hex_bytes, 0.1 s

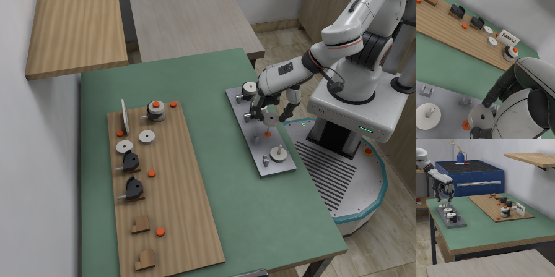R 184 728 695, 1 100 1, -100 1 8, 23, tips 21 36 176, 21 98 178, 9 63 89, -14 61 80, -31 59 72. Base. Camera 827, -1 77 64, 100 1 0

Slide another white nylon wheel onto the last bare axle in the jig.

7F8809828800800800F10800800800800800800800800800800800800800800800800800800
